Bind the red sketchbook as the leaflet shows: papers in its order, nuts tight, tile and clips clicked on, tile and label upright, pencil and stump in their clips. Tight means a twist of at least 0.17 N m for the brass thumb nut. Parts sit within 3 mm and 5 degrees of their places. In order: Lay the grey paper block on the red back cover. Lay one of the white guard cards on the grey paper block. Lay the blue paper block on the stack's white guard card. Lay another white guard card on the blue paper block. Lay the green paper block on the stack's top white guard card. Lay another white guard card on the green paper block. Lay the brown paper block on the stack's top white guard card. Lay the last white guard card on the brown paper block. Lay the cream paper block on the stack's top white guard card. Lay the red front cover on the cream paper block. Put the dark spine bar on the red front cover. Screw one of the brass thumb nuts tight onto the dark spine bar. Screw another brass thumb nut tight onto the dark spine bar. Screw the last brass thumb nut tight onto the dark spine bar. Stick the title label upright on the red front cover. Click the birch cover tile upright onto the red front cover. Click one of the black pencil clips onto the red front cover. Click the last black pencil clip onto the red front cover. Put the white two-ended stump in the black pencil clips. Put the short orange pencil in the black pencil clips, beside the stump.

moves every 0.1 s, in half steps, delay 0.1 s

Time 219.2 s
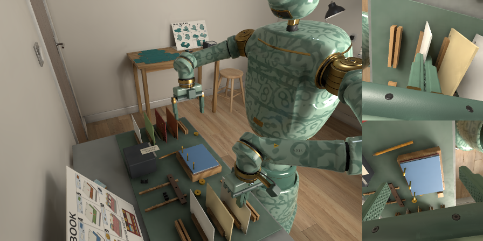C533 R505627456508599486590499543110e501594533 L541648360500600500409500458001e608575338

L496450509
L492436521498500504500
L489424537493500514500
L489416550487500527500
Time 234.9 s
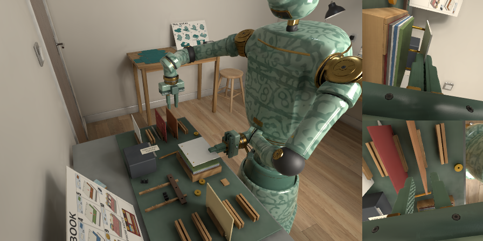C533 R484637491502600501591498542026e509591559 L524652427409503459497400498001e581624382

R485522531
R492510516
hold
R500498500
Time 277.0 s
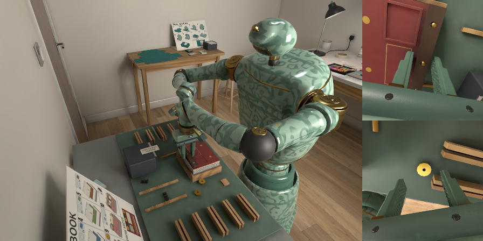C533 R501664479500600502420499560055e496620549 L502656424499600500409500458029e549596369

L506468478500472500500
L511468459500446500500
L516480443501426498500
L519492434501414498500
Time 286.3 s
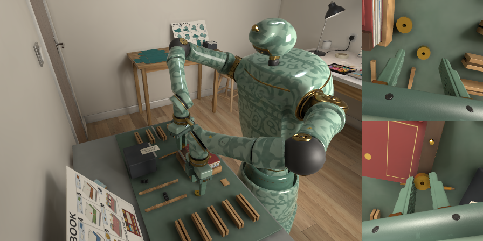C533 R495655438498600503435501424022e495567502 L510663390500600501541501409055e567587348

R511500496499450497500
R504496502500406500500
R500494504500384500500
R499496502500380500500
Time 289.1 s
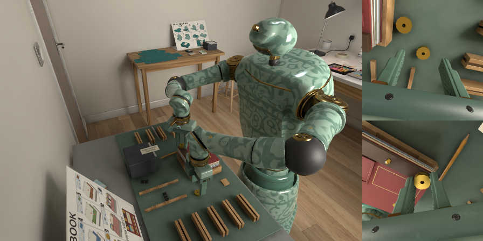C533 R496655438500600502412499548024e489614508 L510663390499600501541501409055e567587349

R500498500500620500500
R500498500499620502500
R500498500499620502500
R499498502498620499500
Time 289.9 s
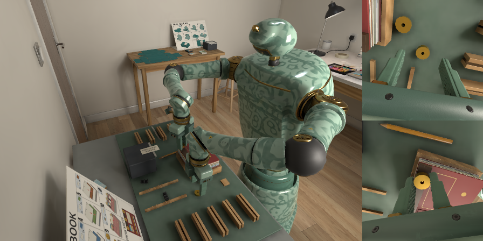C533 R496655437499600502566499575023e487598509 L510663389499600501542501409055e567587348

R503498504500620500500
R505498504500620500500
R505498504501620498500
R505498504501620498500
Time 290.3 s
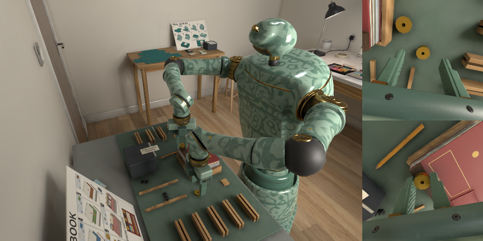C533 R496655437499600501600501495023e488590508 L510663390500600501541501409055e567587348

R506498505501620498500
R507500503501620498500
R507500503499620497500
R510500503499620497500
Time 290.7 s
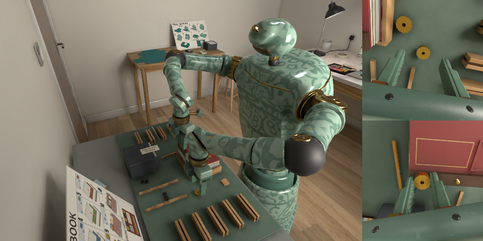C533 R495655438498600502558503419023e489581507 L510663390500600501541501409055e567587348

R511500501499618497500
R509500500499618497500
R507500499499620497500
R507500499499612497500
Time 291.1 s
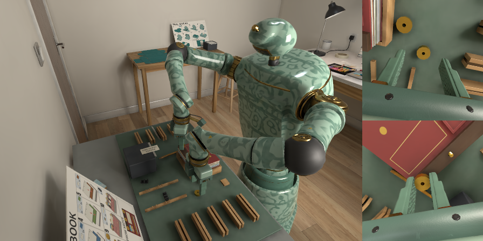C533 R495655438498600502473502404022e492572504 L510663390500600501541501409055e567587349

R507500499499572497500
hold
hold
hold
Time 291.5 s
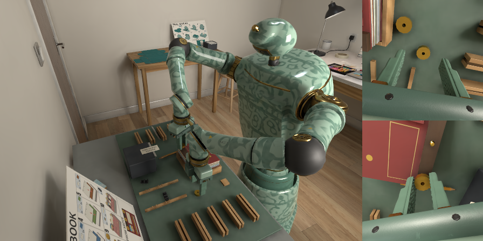C533 R495655438499600502436501423022e495567502 L510663390500600501541501409055e567587348

R507500499500474500512
R507498499500426500500
R504498502500392500500
R499498502501384498500
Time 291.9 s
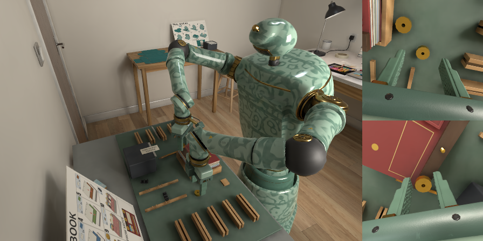C533 R496655438499600502467502406034e493569503 L510663390499600501542501409055e567587348

R499500502501382498500
R500500500500380500500
R500500500499380502500
R499498502501382503500
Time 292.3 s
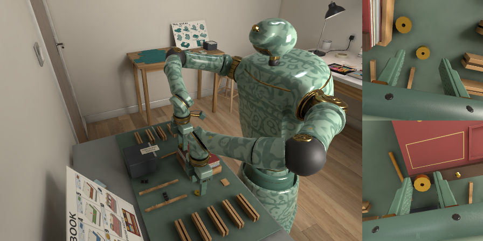C533 R496655438499600502563502422034e489581507 L510663390499600501541501409055e567587348

R499498502502382501500
R502500501502382501500
R502500501500382500500
R500500500500382500500
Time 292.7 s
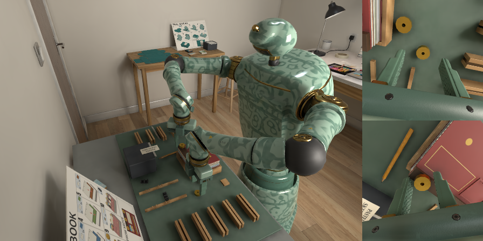C533 R496655438499600502600501500034e488589509 L510663390499600501541501409055e567587348

R499500502502382501500
R499500502502382501500
R500498500500382500500
R502500501499382502500
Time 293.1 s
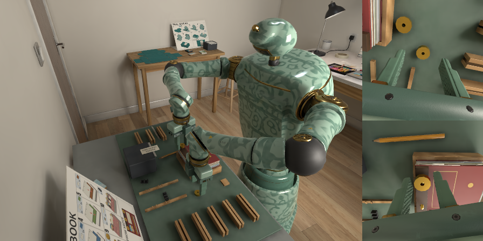C533 R496655438500600502562498578034e487597509 L510663390499600501541501409055e567587348

R502500501499382502500
R500500500502382501500e504542497
R499500502502382501500
R501500503500382500500
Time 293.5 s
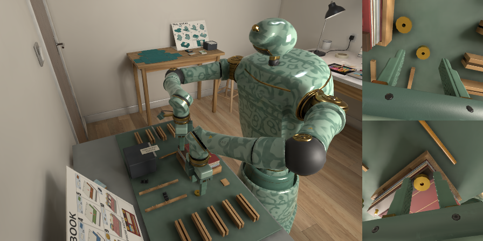C533 R496655438499600502490498599034e488603509 L510663390499600501541501409055e567587348

R502498501500382500500
R502498501501380503500
R500500500501380503500e510542494
R500500500500382500500
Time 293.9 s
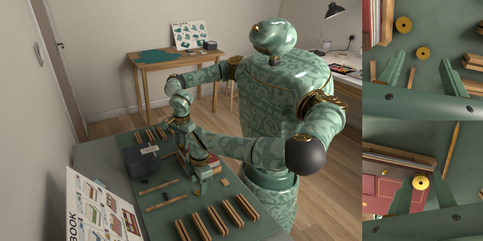C533 R496655438499600502416498554034e489611508 L510663390499600501541501409055e567587348

R500500500500436500466
R502500501500530500500
R500500500500596500500
R500500500500618500500e490464506
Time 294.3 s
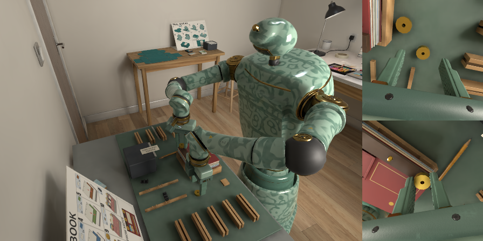C533 R496655438499600502408499538024e490615508 L510663390499600501541501409055e567587348

R499500502500622500500
R499500502500622500500
R499500502500620500500
R499500502500622500500
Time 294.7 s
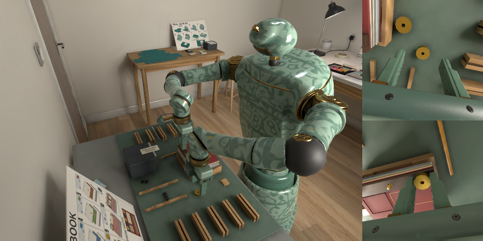C533 R496655438499600502472498596024e488607509 L510663390499600501541501409055e567587348

R499500502500622500500e497466501
R499500502500622500500
R501500503500620500500
R500500504500620500500
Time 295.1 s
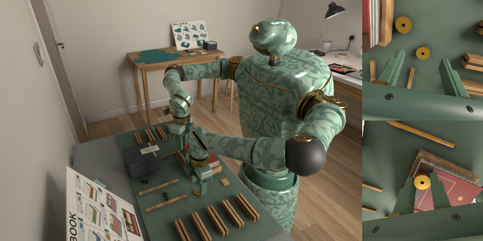C533 R496655437499600502566499575024e487597509 L510663390499600501541501409055e567587348

R502500505500622500500
R502500505500622500500
R503500504500620500500
R505500504500620500500
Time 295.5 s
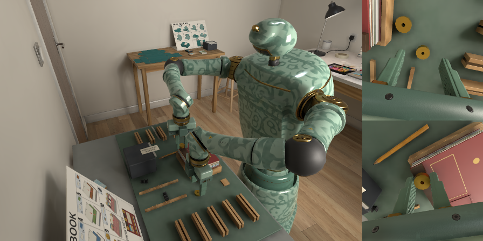C533 R496655437499600502600501506024e488590508 L510663390499600501541501409055e567587348

R505500504501620498500
R505500504501622498500
R505500503499620497500
R507500503499620497500
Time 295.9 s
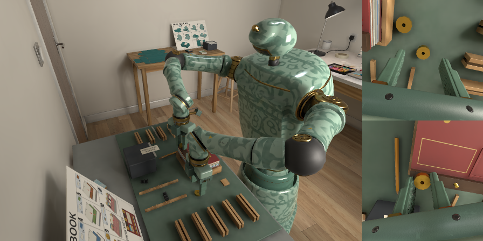C533 R495655438499600502559502419024e489580507 L510663390500600501541501409055e567587348

R508500502499622497500
R508500502499622497500
R509500500499620497500
R509500500499620497500
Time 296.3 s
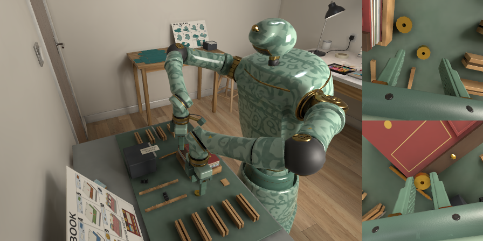C533 R495655438499600502484502401024e492573505 L510663390500600501541501409055e567587348

R509500500498594499500
R510500498500548500500
hold
R508500497
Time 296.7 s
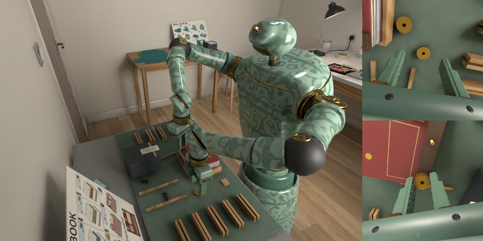C533 R495655438498600503436501423024e495566502 L510663390500600501541501409055e567587348

hold
R507500499499474497510
R507498499499426497500
R500498500500392500500
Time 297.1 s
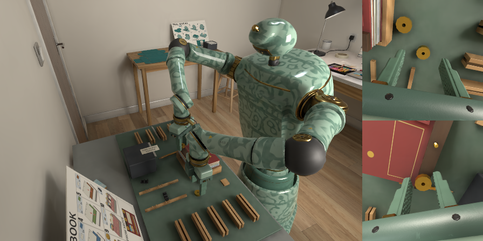C533 R496655438499600502458502409034e493569503 L510663390499600501542501409055e567587348

R497500501500384500500
R499500502500382500500
R499498502500382500500
R502498501500382500500
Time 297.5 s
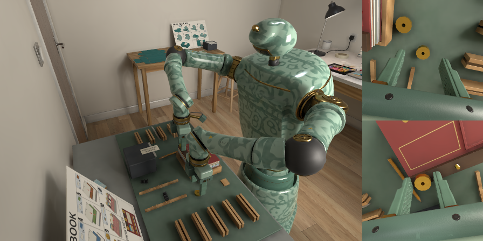C533 R496655438499600502543502410034e490578507 L510663390499600501541501409055e567587348

R500500500502380501500
R499500502502382501500
R499500502500382500500
R502500501500382500500
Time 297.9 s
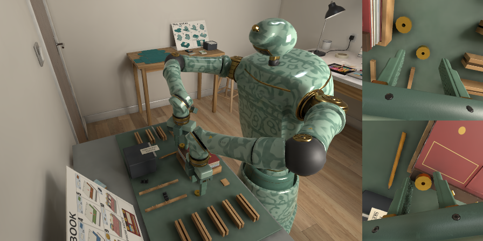C533 R496655438500600502594501467034e488585508 L510663390499600501541501409055e567587348

R502500501499382502500
R500498500501380503500
R499498502502382501500
R500500500502382501500
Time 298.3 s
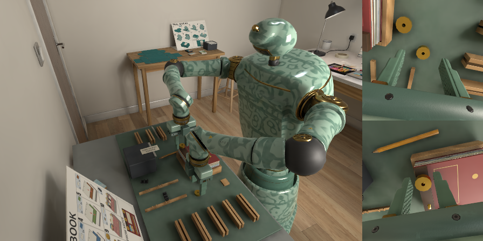C533 R496655438499600502578499562034e487595509 L510663390499600501541501409055e567587348

R501500503500382500500
R501500503500382500500
R500500500500382500500e503544499
R500500500499382502500
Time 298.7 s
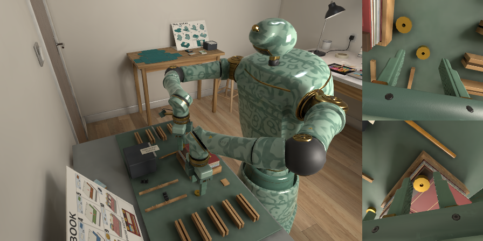C533 R496655438500600502501498600034e487603509 L510663390499600501541501409055e567587348

R502500501501382503500
R501500503501380503500
R502500501500382500500e509542495
R500500500500382500500
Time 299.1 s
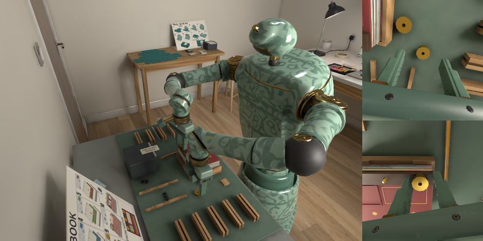C533 R496655438499600502430498571034e488609509 L510663390499600501541501409055e567587348

R500500500502380501500
R502500501502436501466
R502498501500530500500
R502498501500596500500e493474505
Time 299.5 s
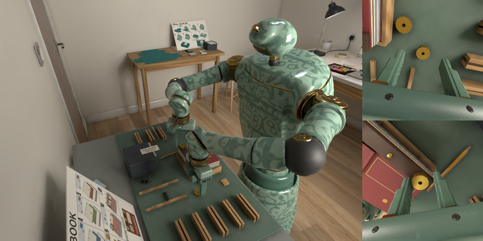C533 R496655438500600502404499529023e490615508 L510663390499600501541501409055e567587348

R497498501499618502500
R497498501499622502500
R496498500499622502500
R496498500500622500500
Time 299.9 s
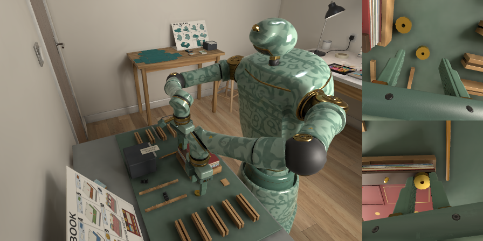C533 R497655438499600502450498587022e488609508 L510663390499600501541501409055e567587348

R495498502499624502500
R496498503499622502500
R496498505499620502500e498466504
R496498505499622502500
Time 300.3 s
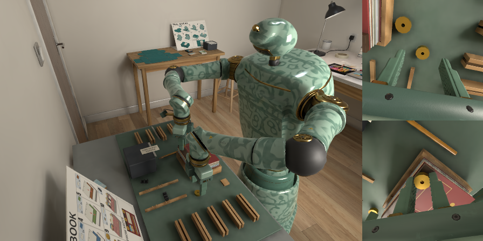C533 R496655437500600502537498593022e487601509 L510663389499600501542501409055e567587348

R497498505500622500500
R497498505500622500500
R499498506500624500500
R501498507502622501500
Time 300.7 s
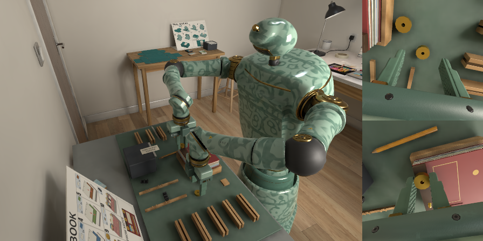C533 R496655437500600501596500529022e487593509 L510663390499600501541501409055e567587348

R502498505502622501500
R502498505502622501500
R502498505501622498500
R504498506499622497500
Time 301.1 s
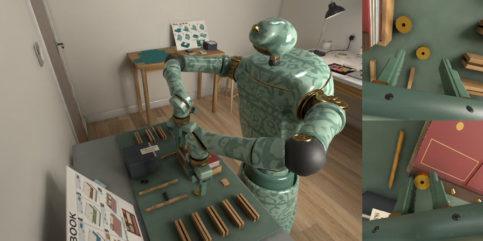C533 R495655437499600502575502434022e489582507 L510663390500600501541501409055e567587349

R505498504499622497500
R507498503501620498500
R507498503501622498500
R508498502499622497500
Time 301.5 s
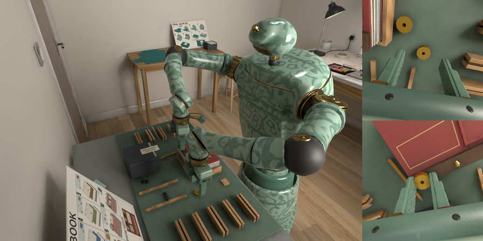C533 R495655438499600502496502400022e491574505 L510663390500600501541501409055e567587349

R509498500498622499500
R509498500498596499500
R507498499498546499500
R507500499499514497500
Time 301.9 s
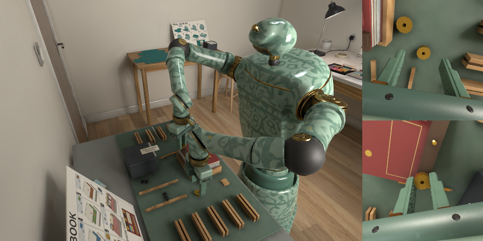C533 R495655438498600502437501423022e494567502 L510663390500600501541501409055e567587349

hold
hold
R505498498498474499512
R505498498500426500500
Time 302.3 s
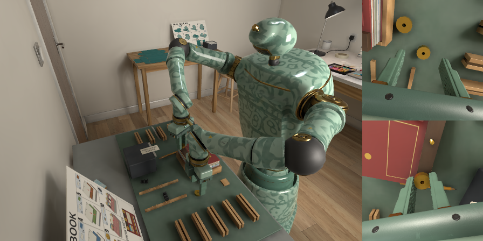C533 R495655438499600502442501418027e494568503 L510663390500600501541501409055e567587349

R503498499500394500500
R499498502500384500500
R499498502500382500500
R499498502500382500500
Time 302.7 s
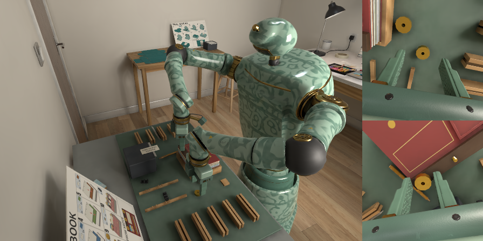C533 R496655438499600502511502401034e491574505 L510663390499600501542501409055e567587348

R500500500502382501500
R500500500502382501500
R500500500500382500500
R499500502500382500500
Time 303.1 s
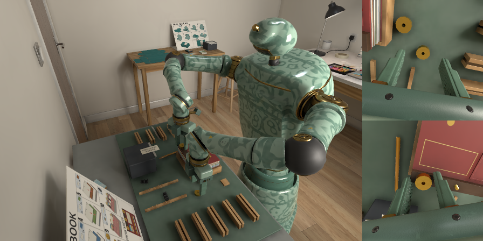C533 R496655438499600502590501456034e488585508 L510663390499600501541501409055e567587348

R501500503502380501500
R502498501502380501500
R500498500500382500500
R499500502499382502500
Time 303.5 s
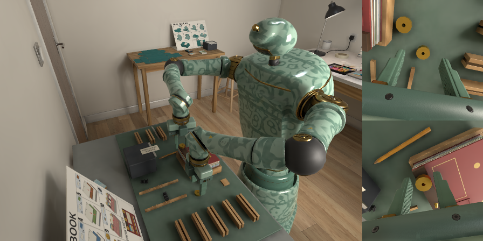C533 R496655438500600502590499543034e487593509 L510663390499600501541501409055e567587348

R499500502499382502500
R502500501502382501500
R502500501502380501500e502542496
R500500500500380500500
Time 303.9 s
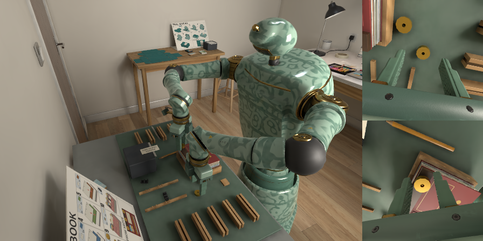C533 R496655438500600502523498597034e487601509 L510663390499600501541501409055e567587348

R499500502499382502500
R500498500501382503500
R502498501502382501500
R502500501500382500500e507542495
